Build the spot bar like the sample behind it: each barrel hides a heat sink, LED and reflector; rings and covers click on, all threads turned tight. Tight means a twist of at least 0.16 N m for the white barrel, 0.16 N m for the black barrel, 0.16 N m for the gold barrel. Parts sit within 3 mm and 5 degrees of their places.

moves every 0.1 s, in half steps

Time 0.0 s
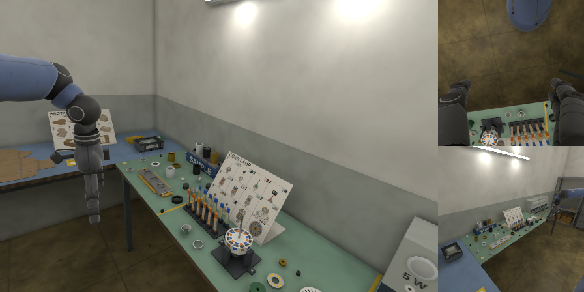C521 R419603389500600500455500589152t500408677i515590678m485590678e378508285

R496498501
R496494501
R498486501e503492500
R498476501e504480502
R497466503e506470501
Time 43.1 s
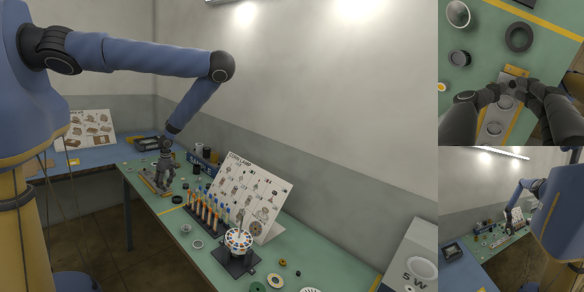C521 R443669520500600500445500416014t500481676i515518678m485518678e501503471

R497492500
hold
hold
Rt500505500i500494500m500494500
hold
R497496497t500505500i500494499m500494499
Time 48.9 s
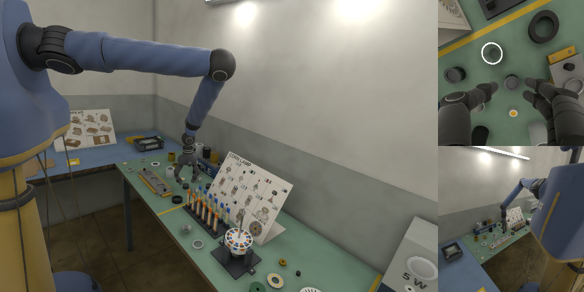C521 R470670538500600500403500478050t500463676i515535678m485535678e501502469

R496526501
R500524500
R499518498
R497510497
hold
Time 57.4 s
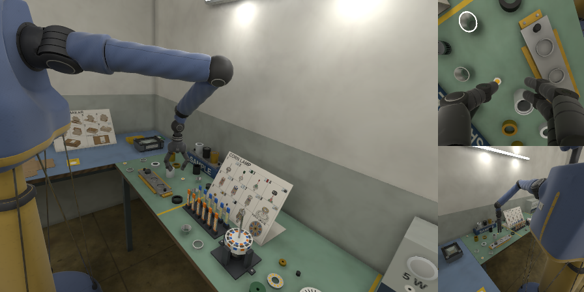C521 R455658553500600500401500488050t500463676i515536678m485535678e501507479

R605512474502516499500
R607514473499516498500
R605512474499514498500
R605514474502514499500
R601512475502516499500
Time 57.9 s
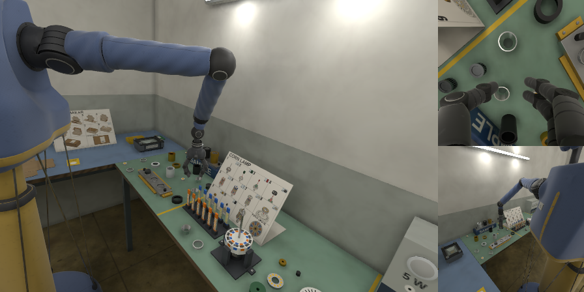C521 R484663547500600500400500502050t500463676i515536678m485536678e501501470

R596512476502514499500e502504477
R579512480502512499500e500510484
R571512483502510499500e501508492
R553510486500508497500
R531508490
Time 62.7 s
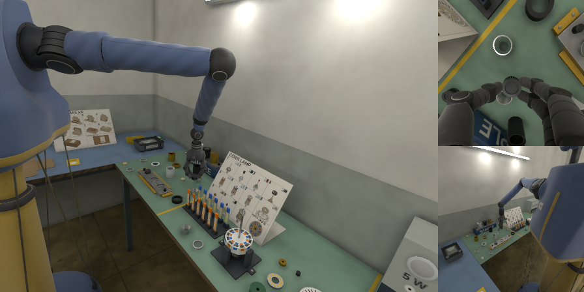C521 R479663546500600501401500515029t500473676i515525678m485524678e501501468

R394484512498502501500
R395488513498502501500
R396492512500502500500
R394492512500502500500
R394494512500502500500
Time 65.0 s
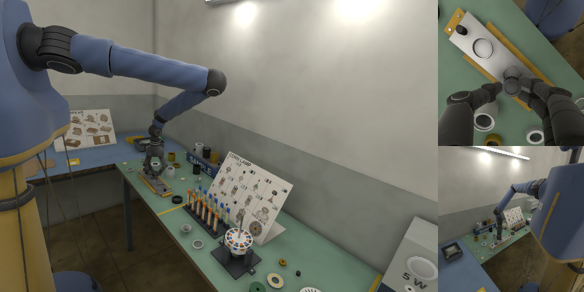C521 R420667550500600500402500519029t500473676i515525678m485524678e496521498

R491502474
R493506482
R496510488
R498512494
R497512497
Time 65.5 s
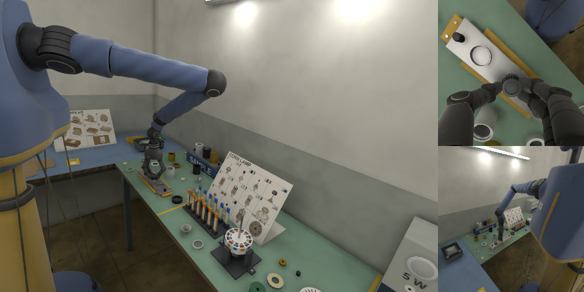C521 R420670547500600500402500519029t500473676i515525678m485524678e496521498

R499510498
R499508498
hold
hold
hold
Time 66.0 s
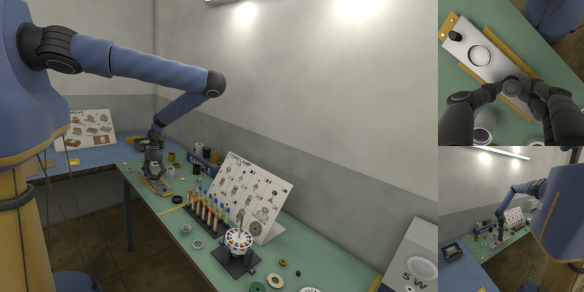C521 R420672547500600500402500519029t500473676i515525678m485524678e496522499

R497498497t500508498i500493499m500494499
Rt500503499i500498499m500498499
Rt500499500i500501500m500501500
Rt500498500i500502500m500502500
Rt500497500i500503500m500503500
Rt500496500i500504500m500504500
hold
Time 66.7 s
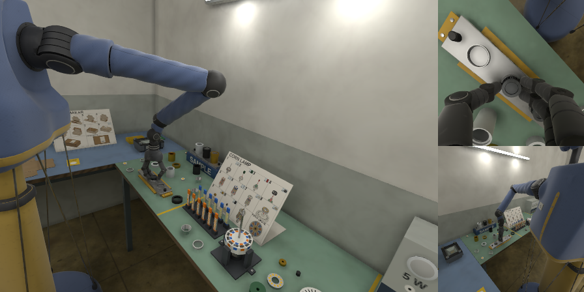C521 R420672547500600500402500519036t500469676i515528678m485527678e496522499

Ri500504500m500504500
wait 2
Rm500501500
Rt500499500m500501500
hold
R499494498
R500476500
R507454502500498500500t500497500i500504500m500504500
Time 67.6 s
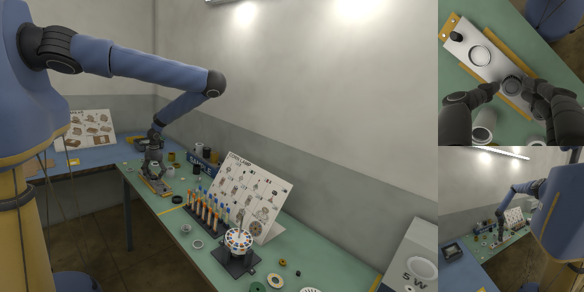C521 R420670547500600500402500519043t500466676i515532678m485532678e496521498

R529444510500490500500
R555444520499482498500
R578452527499476498500i500501500m500501500
R592460531500472500500
R600468527500470500500
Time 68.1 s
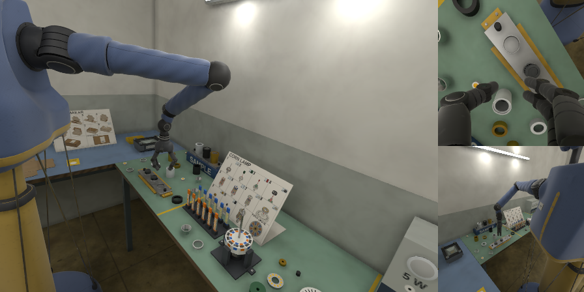C521 R436657553500600500400500501050t500464676i515536678m485536678e500512486

R603472525502470499500
R602474521500468497500
R602476518499468498500
R604478514500470500500
R604478511502470499500
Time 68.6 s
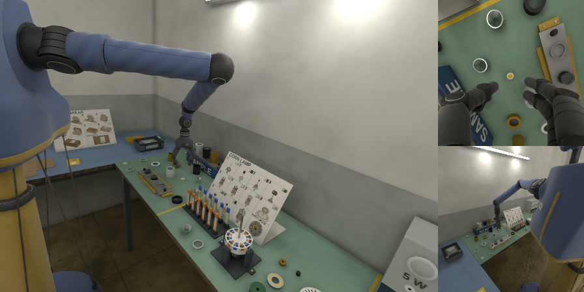C521 R465651559499600500404499472050t500463676i515536678m485536678e501505475

R605480505502468499500
R605480502500468497500e503494475
R605478500500468497500e502500477
R606478497502468499500
R605482492500470500500
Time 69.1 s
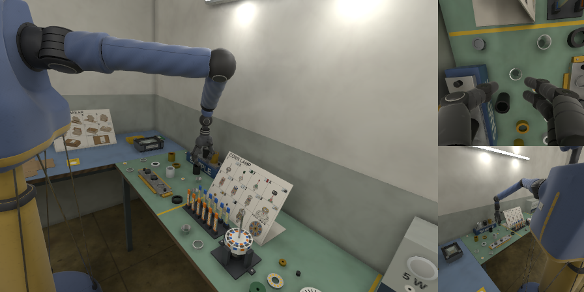C521 R494646561500600500417500445050t500463676i515536678m485536678e501501467

R601486488499470498500
R592488487500472497500
R578496485500476497500
R560510488502482499500
R544526490502486499500
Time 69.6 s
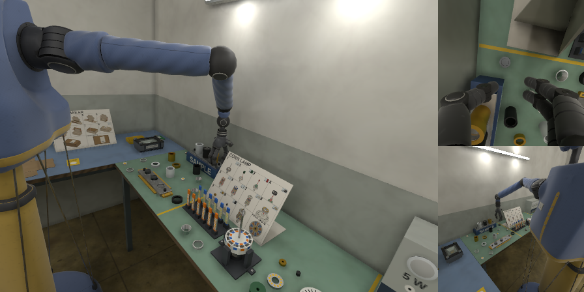C521 R518646558499600500432499427050t500463676i515536678m485536678e501500466

R536550491500488497500
R532568492500490497500
R525570493502492499500
R519558492502494499500
R511544494
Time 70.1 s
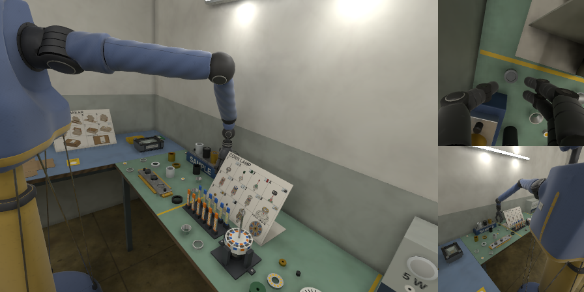C521 R526663556499600500439500421050t500463676i515536678m485536678e501505474

R505530496502498499500
R502520496
R499512498
R499504498
hold
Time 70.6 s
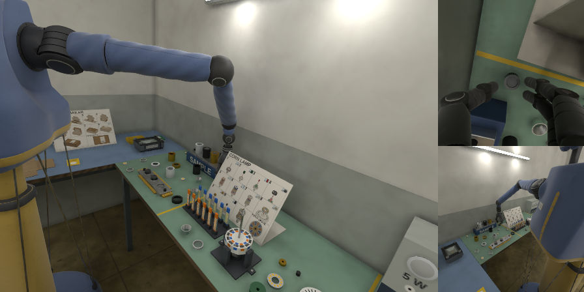C521 R527669556500600500440500420050t500463676i515536678m485536678e501507477

hold
hold
hold
hold
hold
R497494500
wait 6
R499508496
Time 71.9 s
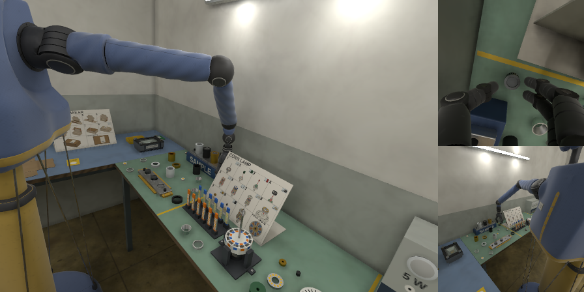C521 R527669556500600500440500420050t500463676i515536678m485536678e501507477

R498520494
R497526497
R499524498
R496518498
R496510498
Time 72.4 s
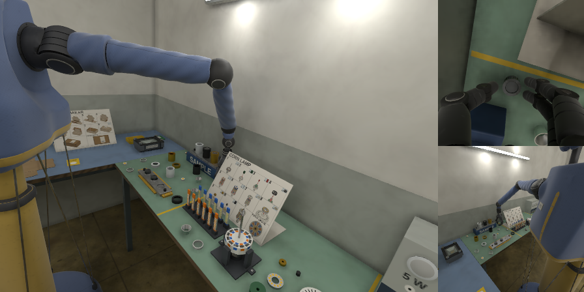C521 R527675556500600500440500420050t500463676i515536678m485536678e500510481

hold
hold
hold
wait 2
R499498498t500504500i500495500m500495500
hold
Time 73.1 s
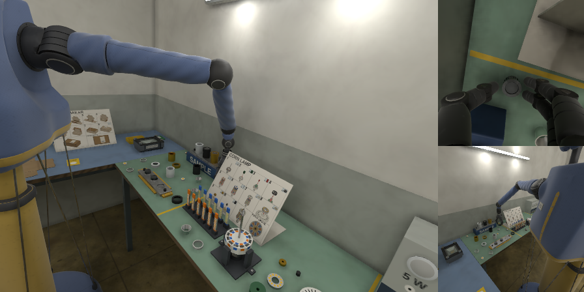C521 R527676556500600500440500420045t500465676i515533678m485533678e500510481

Rt500504500i500495500m500495500
Rt500504500i500495500m500495500
Rt500504500i500495500m500495500
Rt500504500i500495500m500495500
Rt500504500i500495500m500495500
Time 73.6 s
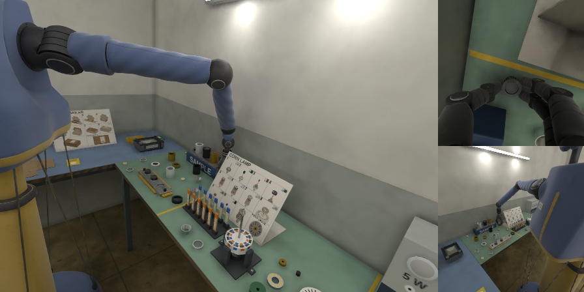C521 R527676556500600500440500420033t500471676i515526678m485526678e500510481

Rt500501500i500495500m500495500
Rt500501500i500499500m500499500
Rt500506498i500496498m500496498
R499496498t500511496i500493497m500493497
Rt500512496i500492497m500492497
Ri500492498
hold
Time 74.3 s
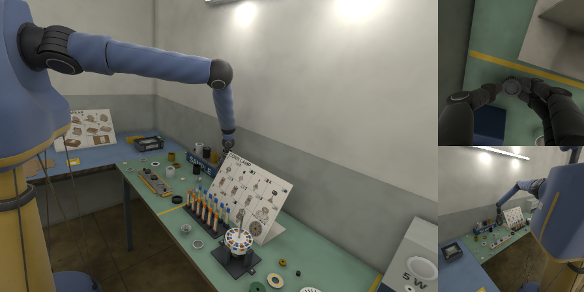C521 R527676556500600500440500420029t500473676i515525678m485524678e500510481

hold
R497474497
R495448497
R488420494500504500500
R479404494500506500500e503472459
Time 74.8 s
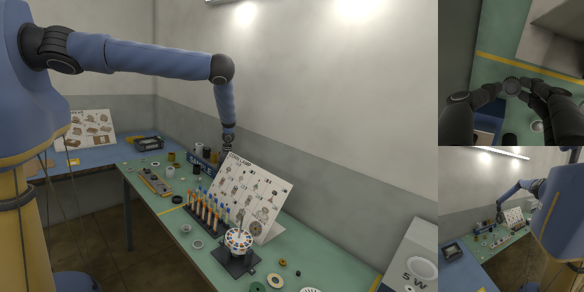C521 R526664555500600500438501421029t500473676i515525678m485524678e501506475

R477396493500508500500e502476452
R474398493498508501500e500480456
R474410493498508501500e499482464
R474424493498510501500
R467444494498512501500
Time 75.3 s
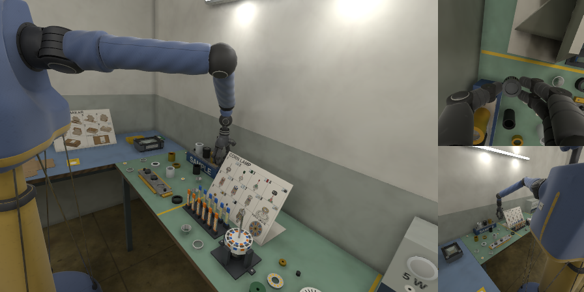C521 R519640554501600500432501427029t500473676i515525678m485524678e501498461

R456464490498514501500
R439488488500520500500
R428506484500524500500
R415518481501528502500
R404526480501532502500e500508500
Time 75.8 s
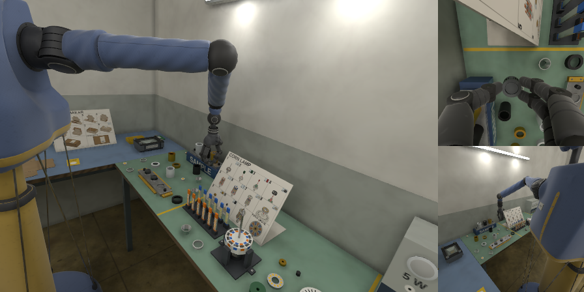C521 R501641550501600500418501443029t500473676i515525678m485524678e501496457

R400530478501534502500e501514507
R400532478498534501500e503514513
R401530480500534503500
R400532478501534502500
R401532477500534500500
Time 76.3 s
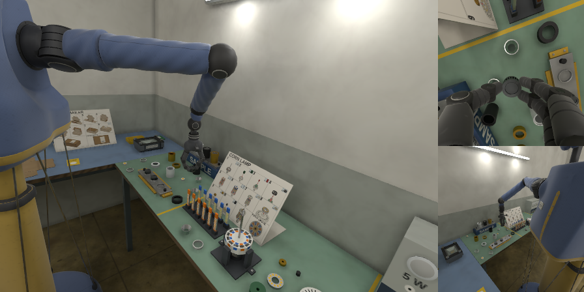C521 R474650544501600500404501472029t500473676i515525678m485524678e501498460

R400530478500534500500
R400532478501534502500
R401532480501534502500e501526536
R407530478500532503500
R412526481501530502500
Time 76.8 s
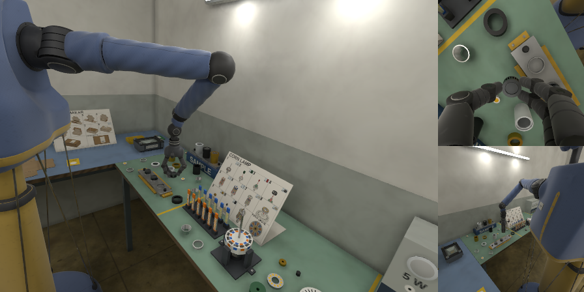C521 R449660539500600500400500504029t500473676i515525678m485524678e501504470

R426522482500526500500
R442520488500520500500
R457516491498514501500
R470512491500510503500
R482508494501506502500
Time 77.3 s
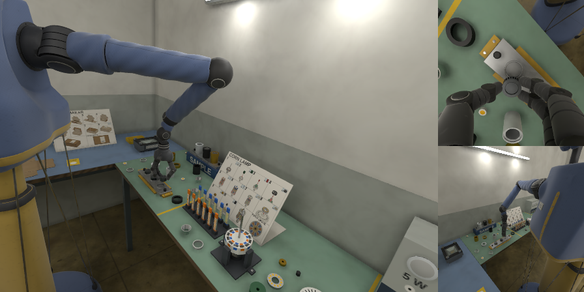C521 R436665536500600500402500519029t500473676i515525678m485524678e500509479

R492508496
hold
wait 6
R497498497
hold
hold
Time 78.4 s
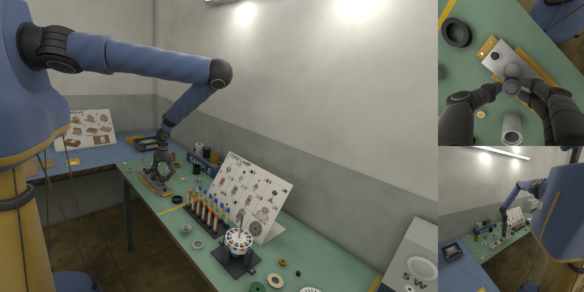C521 R436666536500600500402500519029t500473676i515525678m485524678e500510480

hold
R494498487
R493500475
R492500471
R493502472
R494506479
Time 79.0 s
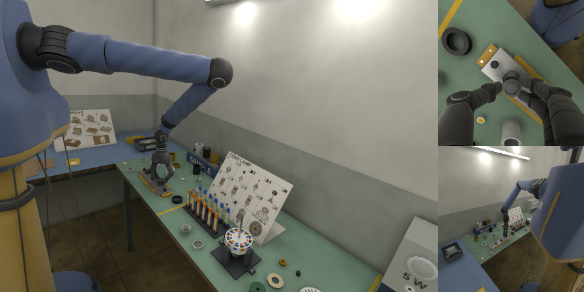C521 R434667530500600500402500519029t500473676i515525678m485524678e501509478

R496510488
R496512495
R499514498
R499510498
R499506498
